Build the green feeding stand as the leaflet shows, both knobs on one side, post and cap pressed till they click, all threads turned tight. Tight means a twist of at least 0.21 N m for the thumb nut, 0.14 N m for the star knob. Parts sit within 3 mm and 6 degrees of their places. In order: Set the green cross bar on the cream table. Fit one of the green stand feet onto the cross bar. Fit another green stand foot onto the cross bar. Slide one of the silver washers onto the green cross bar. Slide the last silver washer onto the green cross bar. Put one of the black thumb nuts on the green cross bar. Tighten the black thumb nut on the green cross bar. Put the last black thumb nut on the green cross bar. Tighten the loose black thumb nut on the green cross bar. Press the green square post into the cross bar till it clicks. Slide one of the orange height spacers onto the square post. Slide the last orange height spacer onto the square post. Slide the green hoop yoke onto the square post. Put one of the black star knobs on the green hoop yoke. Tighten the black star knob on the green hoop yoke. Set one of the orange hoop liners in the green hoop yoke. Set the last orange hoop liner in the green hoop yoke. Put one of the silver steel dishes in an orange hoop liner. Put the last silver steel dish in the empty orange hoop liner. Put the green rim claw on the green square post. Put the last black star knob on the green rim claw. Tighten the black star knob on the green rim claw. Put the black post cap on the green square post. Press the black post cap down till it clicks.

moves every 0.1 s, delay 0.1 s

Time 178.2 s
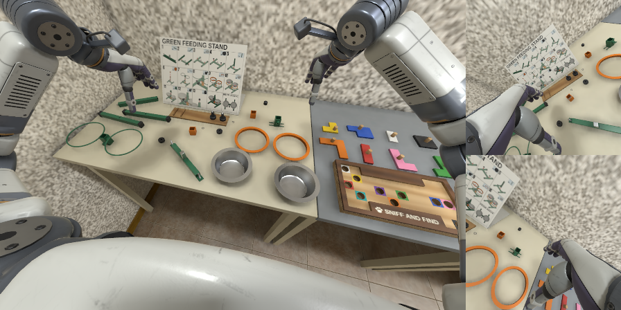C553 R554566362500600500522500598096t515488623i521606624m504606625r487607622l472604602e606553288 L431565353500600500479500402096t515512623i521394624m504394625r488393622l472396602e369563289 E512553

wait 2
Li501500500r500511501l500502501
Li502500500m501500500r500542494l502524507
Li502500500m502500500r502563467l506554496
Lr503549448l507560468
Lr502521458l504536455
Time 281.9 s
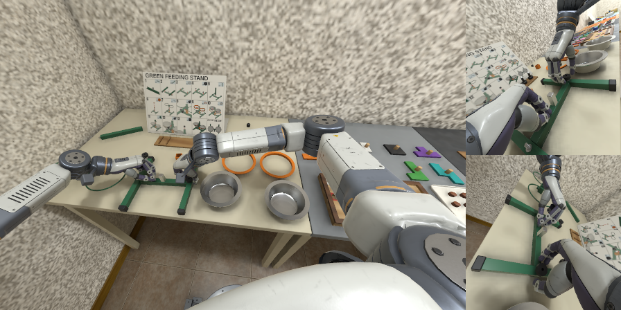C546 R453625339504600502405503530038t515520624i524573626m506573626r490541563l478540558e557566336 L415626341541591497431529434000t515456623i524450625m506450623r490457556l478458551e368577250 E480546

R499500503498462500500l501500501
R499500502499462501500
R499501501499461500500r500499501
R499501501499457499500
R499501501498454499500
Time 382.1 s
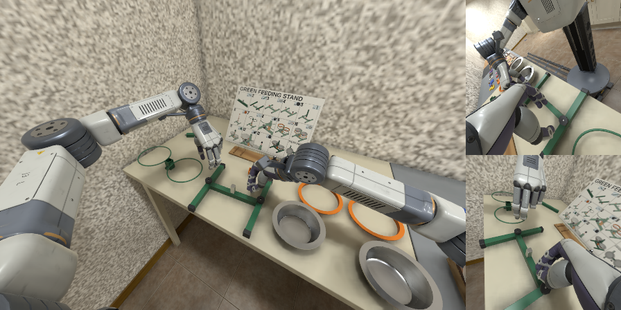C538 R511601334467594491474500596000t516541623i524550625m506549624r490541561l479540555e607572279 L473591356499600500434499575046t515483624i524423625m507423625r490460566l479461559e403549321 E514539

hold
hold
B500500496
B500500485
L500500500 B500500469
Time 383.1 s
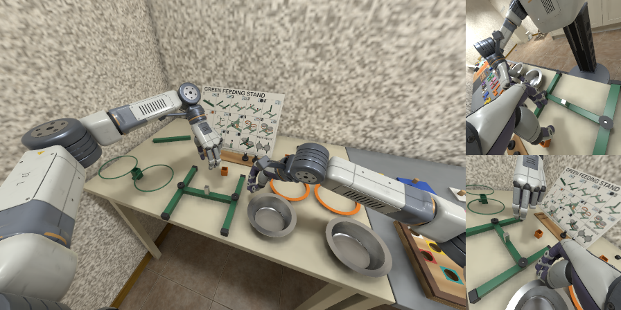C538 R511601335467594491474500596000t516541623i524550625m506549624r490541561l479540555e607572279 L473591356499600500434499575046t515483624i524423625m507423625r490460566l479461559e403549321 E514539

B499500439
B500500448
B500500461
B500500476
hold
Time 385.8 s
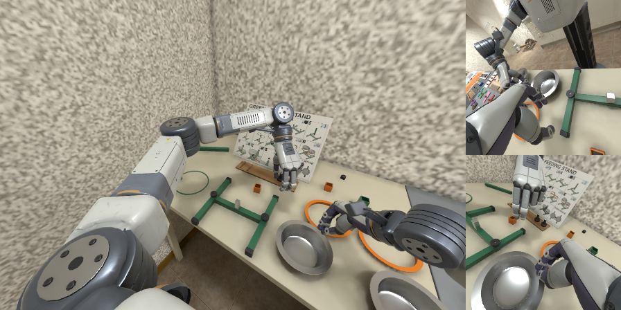C533 R560604314466594507522500598000t516541623i524550625m506549624r490541561l479540555e619575219 L536593351499600500475499597045t515483624i524423625m507423625r490460566l479461559e457551352 E542534

L497496503501487500500t500497500i500503500m500503500r500501500
L496496505501483500500t500497500m500501500r500500499
L494496509501482500500t500501500i499500500m500499500r500500501
L492496512502482500500t500496500i500502500m500502500r500499500
L490497514502481500500t500501500i500501500m500501500r500500501
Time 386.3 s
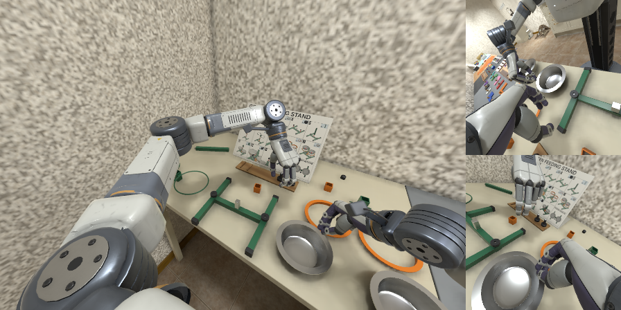C533 R560604314466594507522500598000t516541623i524550625m506549624r490541561l479540555e619575219 L534591354498600502449497586039t515479624i523426625m506426625r490460566l479461559e448551351 E542534

L488498517502481500500i501500500e478497497
L486499520501482500500i500499500e478495496
L484499522501482500500
L483500524502482500500
L482501526502482500500
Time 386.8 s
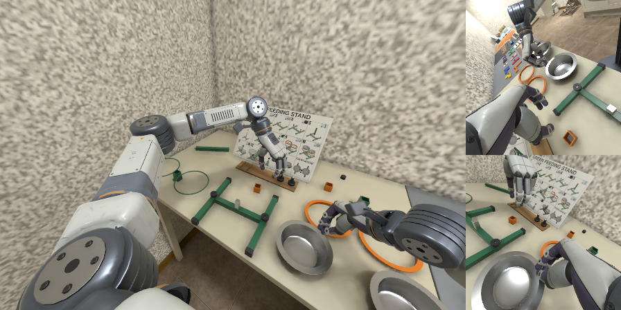C533 R560604314466594507522500598000t516541623i524550625m506549624r490541561l479540555e619575219 L526590365497600504423495563038t515480624i524427625m506427625r490460566l479461559e436549349 E542534

L481501528502482500500
L480501529502481500500
L479502530502481500500
L479503531502482500500
L478504533501482500500e487500495
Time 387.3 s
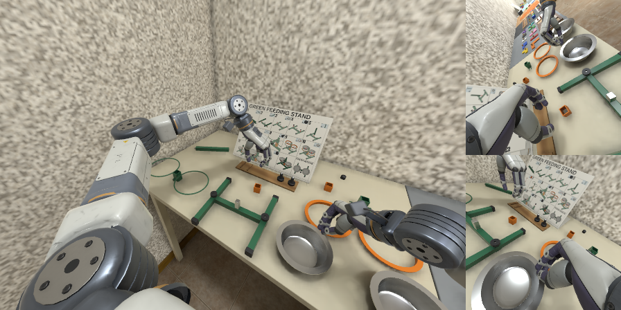C533 R560604314466594507522500598000t516541623i524550625m506549624r490541561l479540555e619575219 L515591381495600506406493532038t515480624i524427625m506427625r490460566l479461559e427551346 E542534

L477504534501482500500e488499495
L476504535502482500500e489499495
L476505534502482500500
L476505534502482501500
L476505535502481501500
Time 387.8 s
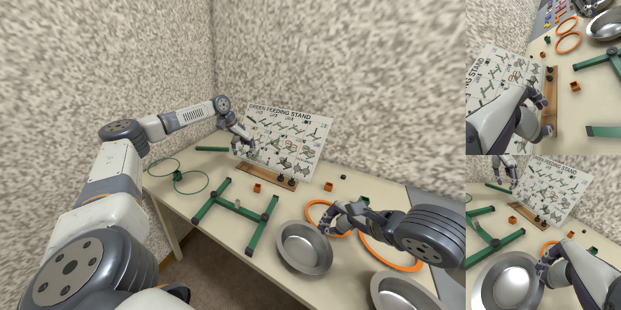C533 R560603314466594507522500598000t516541623i524550625m506549624r490541561l479540555e619574219 L502593399493600506400493498038t515480624i524427625m506427625r490460566l479461559e422551344 E542534

L476506535502482500500
L476506535502482500500
L477507534502482500500
L477507534502482500500e502498500
L477507533502482501500
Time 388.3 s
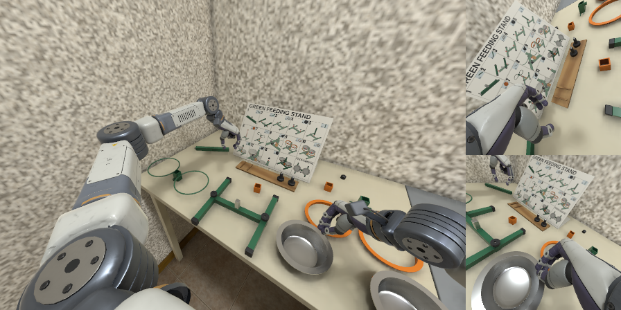C533 R560603314467594507522500598000t516541623i524550625m506549624r490541561l479540555e619574219 L489597418491599506407494464038t515480624i524427625m506427625r490460566l479461559e422551344 E542534

L478507532502482501500
L479509531502481500500
L480509529502482500500
L481508528502482501500
L482508527502482501500
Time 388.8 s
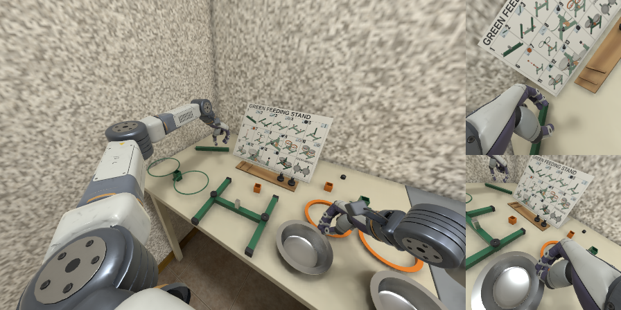C533 R560603314467594507522500598000t516541623i524550625m506549624r490541561l479540555e619574219 L477601436489599505425495434038t515480624i524427625m506427625r490460566l479461559e427552347 E542534

L483509524502482500500
L485509523502482500500
L485509521502481501500
L487509519502481501500
L489510516502482500500e517500504
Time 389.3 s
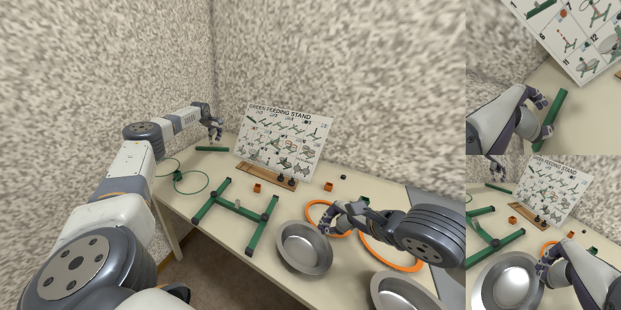C533 R560603314467594507522500598000t516541623i524550625m506549624r490541561l479540555e619574219 L468606448487599503453496412038t515480624i524427625m506427625r490460566l479461559e436554349 E542534

L491510513502482500500
L493509510502482501500
L495510508502482501500
L497508505502485500500
L498506502501490500500
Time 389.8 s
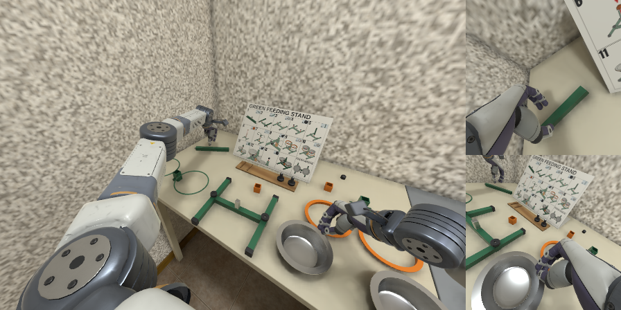C533 R560604314467594507522500598000t516541623i524550625m506549624r490541561l479540555e619574219 L464611454486599502485499401038t515480624i524427625m506427625r490460566l479461559e443555351 E542534

L499503501500495500500
L500501500
hold
hold
hold
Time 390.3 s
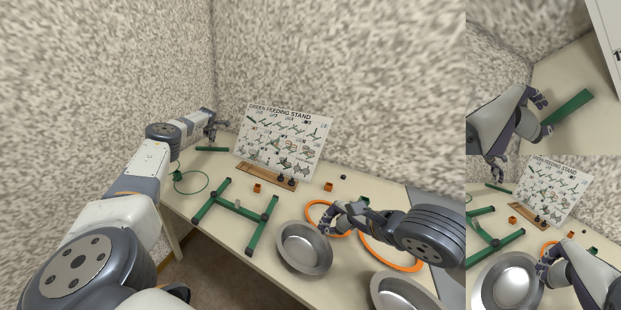C533 R560603314466594507522500598000t516541623i524550625m506549624r490541561l479540555e619574219 L464612454486599501492500400038t515480624i524427625m506427625r490460566l479461559e444555351 E542534

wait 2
L500508500501500501500
L500517499
L500518499
L500515500
L500513500
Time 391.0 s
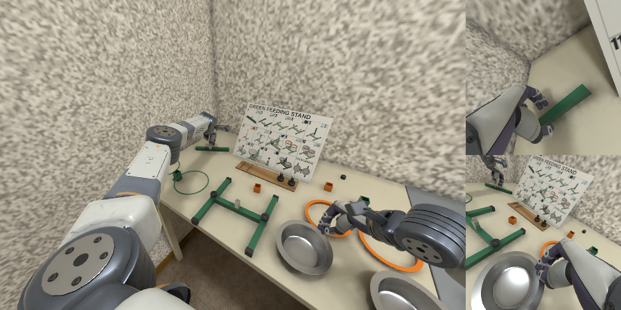C533 R560604314467594507522500598000t516541623i524550625m506549624r490541561l479540555e619574219 L463619454485599502492500400038t515480624i524427625m506427625r490460566l479461559e444558351 E542534

L500511500
L500506500
hold
hold
Lt500495500i500504500m500504500
hold
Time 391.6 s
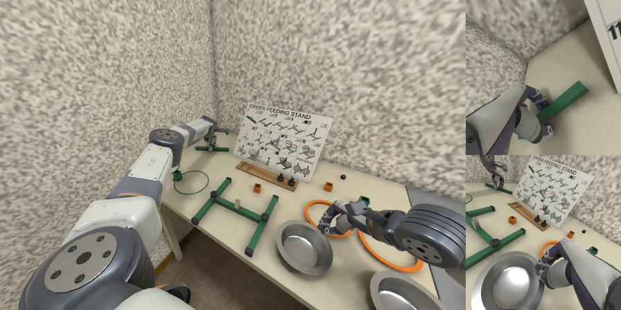C533 R560603314467594507522500598000t516541623i524550625m506549624r490541561l479540555e619575219 L463622454485599502492501400038t515480624i524427625m506427625r490460566l479461559e445560351 E542534

Li500505500m500504500
Lt500496500i500505500m500504500
Li500505500m500504500
Lt500497500i500505500m500504500
Lt500496500i500505500m500504500
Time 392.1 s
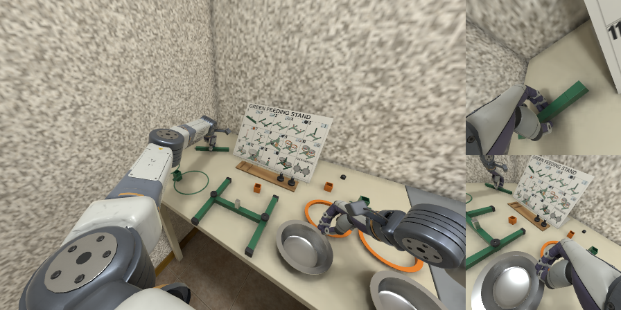C533 R560603314466594507522500598000t516541623i524550625m506549624r490541561l479540555e619575219 L463622454485599502492501400024t515473624i524434625m506434625r490460566l479461559e445560351 E542534

Li500505500m500504500
Lt500496500i500505500m500504500
Lt500501500i500500499m500505500
Lt500494499i500503499m500502499r500500499
Lt501487496i499506498m500504498r500500497l500500498
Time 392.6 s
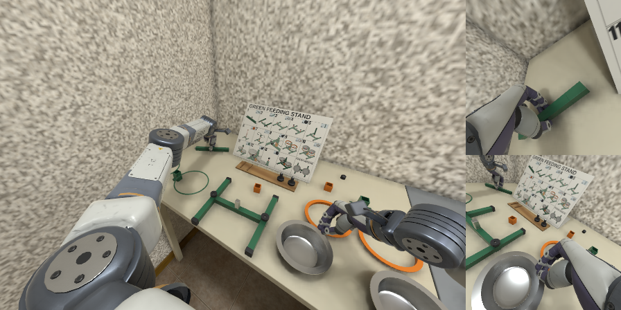C533 R560604314466594507522500598000t516541623i524550625m506549624r490541561l479540555e619574219 L463622454485599502492501400018t515471625i524439625m507439625r490460566l479461559e445560351 E542534

Lt502481494i499508498m499505497l501500497
L500500500t502483495m499506497r500500497
L500498500t501483495i498509497m499508497r500500497l501499497
L500490500r500500497
L499481500500499500500r500500497l500500498
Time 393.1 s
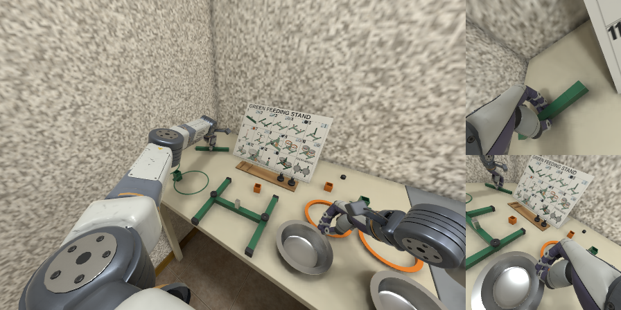C533 R560604313466594507522500598000t516541623i524550625m506549624r490541561l479540555e619574219 L463620454485599502492500400015t515469624i523439625m506439625r490460561l479460555e444559351 E542534

L500477500r500500497l500500498
L501478500
L501486500r500499497l500499498
L500495500
hold
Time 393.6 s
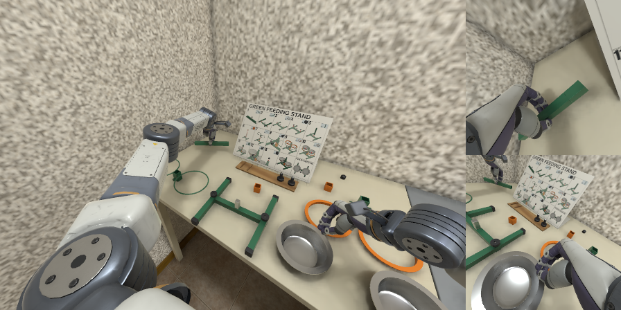C533 R560604314466594507522500598000t516541623i524550625m506549624r490541561l479540555e619574219 L463612454485599502492500400015t515469624i523439625m506439625r490459557l479459552e443555351 E542534

Lr499499499l500499499
hold
hold
R500499500 L500498500r500498499e500496501
R500494500 L500494500e500492500
R500488500e500488500 L500487500e500486500
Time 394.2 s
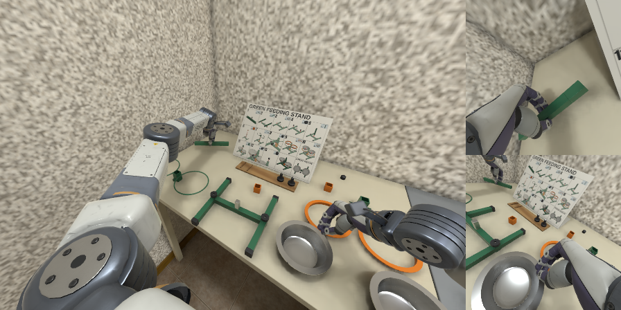C533 R560604314466594507522500598000t516541623i524550625m506549624r490541561l479540555e619575219 L463613454485599502492500400015t515469624i523439625m506439625r490457556l478458551e443555351 E542534

R500482499e500482500 L500481499e500481500
R500477499e500478500 L500476499e500477500
R500472499e500475501 L500472499e500475500
R500474500e500476501 L500473500e500476500
R500476500e500477501 L500475500e500477500
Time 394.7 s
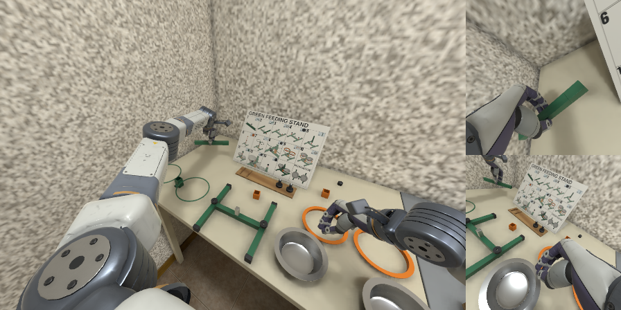C533 R560602314466594507522500598000t516541623i524550625m506549624r490541561l479540555e619574219 L463611454485599502492500400015t515469624i523439625m506439625r490457556l478458551e443554351 E542534

R500480500e500480500 L500480500e500480500
R500479500e500479500 L500479500e500479500
R500479500e500479500 L500478500e500478500
R500480500e500480500 L500479500e500479500
R500480500e500480500 L501479499e500480500
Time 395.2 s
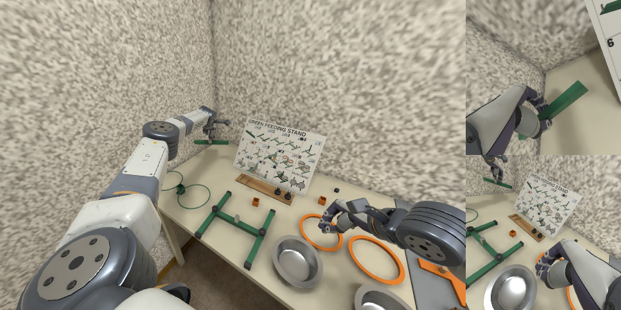C533 R560602314466594507522500598000t516541623i524550625m506549624r490541561l479540555e619574220 L463611454485599502492500400015t515469624i523439625m506439625r490457556l478458551e443554351 E542534

R500480500e500479500 L501480500e500480500
R500479500e500479500 L500479500e500479500
R500480499e500480500 L500479500e500479500
R500481499e500481500 L500480500e500480500
R500484500e500483499 L500484500e500482500
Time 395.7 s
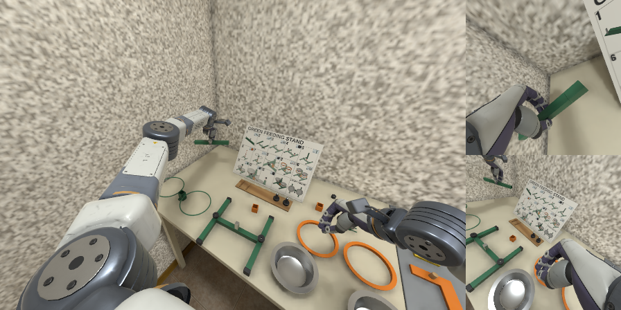C533 R560602313467594507522500598000t516541623i524550625m506549624r490541561l479540555e619574219 L463611454485599502492500400015t515469624i523439625m506439625r490457556l478458551e443554351 E542534

R500490500e500487499 L500489500e500486500
R500497500
hold
hold
hold
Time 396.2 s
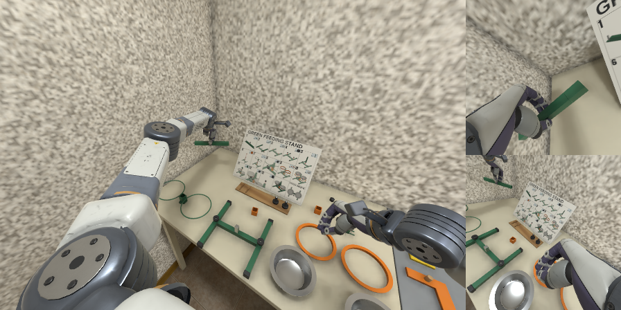C533 R560603314467594507522500598000t516541623i524550625m506549624r490541561l479540555e619574219 L463612454485599502492500400015t515469624i523439625m506439625r490457556l478458551e444554351 E542534

hold
L500497498503503502500
L501496497506506503500
L502495493508508504500
L502494489510510506500t500484495i499510497
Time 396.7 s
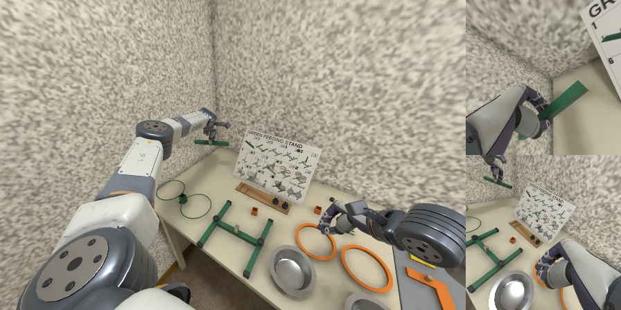C533 R560603314466594507522500598000t516541623i524550625m506549624r490541561l479540555e619574219 L464611453481598510485507401015t515469624i523439625m506439625r490457556l478458551e436552349 E542534

L504494484512512507500
L507495479513512507500
L508496475512512506500
L509497473512512506500
L510498470512512507500
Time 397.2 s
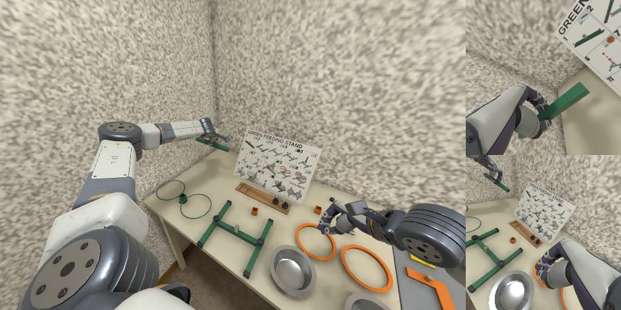C533 R560603314466594507522500598000t516541623i524550625m506549624r490541561l479540555e619574219 L467608443474589538462526412015t514469624i524440625m506439625r490457556l478458551e417552342 E542534

L511499467512512507500
L511499464512512507500
L512499462512512507500
L512500460512512507500
L513501459512512507500
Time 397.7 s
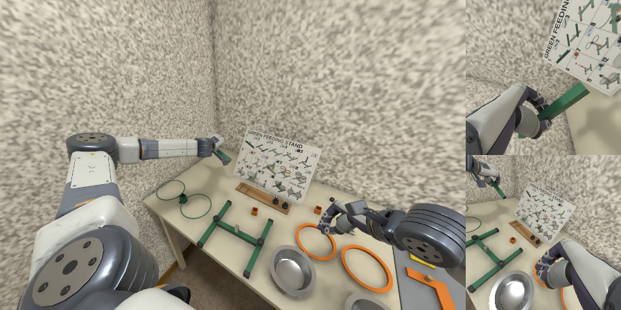C533 R560603314466594507522500598000t516541623i524550625m506549624r490541561l479540555e619574219 L473607424475574563439538431015t514469624i524440625m506439625r490457556l478458551e403556333 E542534

L513502457512512507500t502484495
L514503456512512507500
L514503456512512507500
L513504456512512507500
L513505456512512507500
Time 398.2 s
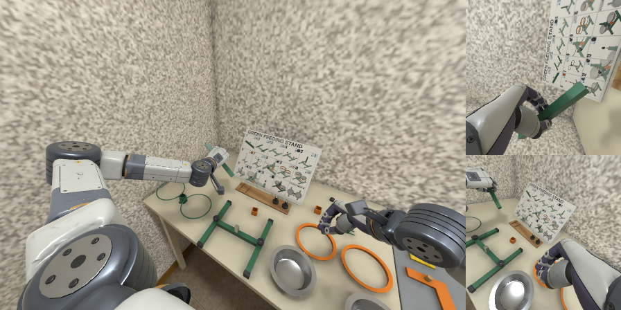C533 R560603314466594507522500598000t516541623i524550625m506549624r490541561l479540555e619574219 L481608400483554583421543456015t515469624i524440625m506439625r490457556l478458551e396558327 E542534

L513505456512512507500
L513506456512512507500
L513506457512512507500
L513507458512512507500
L512508459512512507500
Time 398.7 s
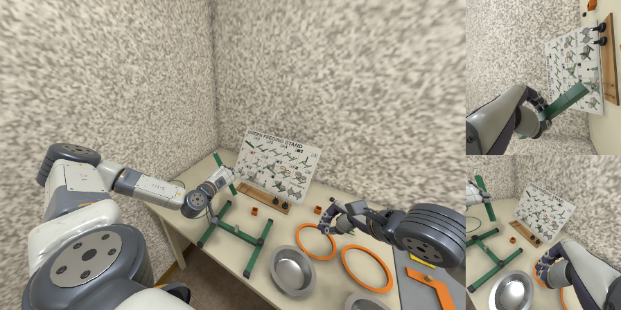C533 R560603314466594507522500598000t516541623i524550625m506549624r490541561l479540555e619574219 L489610377498532595409538485015t515469624i524440625m506439625r490457556l478458551e396559327 E542534

L511508462512512507500
L510508464512512507500
L510509466512512507500
L509509469512512507500
L508510472512512507500
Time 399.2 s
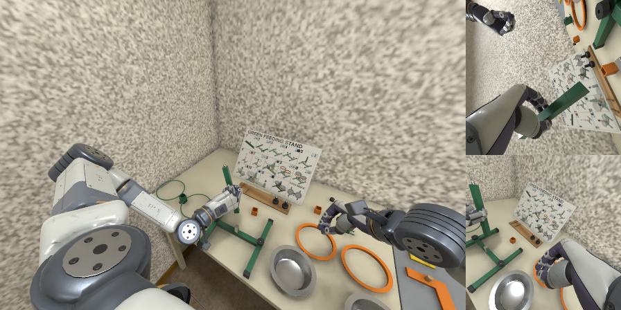C533 R560603314467594507522500598000t516541623i524550625m506549624r490541561l479540555e619574219 L495614357517511598404526514015t515469624i524440625m506439625r490457556l478458551e400562330 E542534

L506511475512512507500e504508502
L506511478512512506500e503508501
L504511482512512506500e502506500
L503511486513512507500e500504499
L502511491512511507500
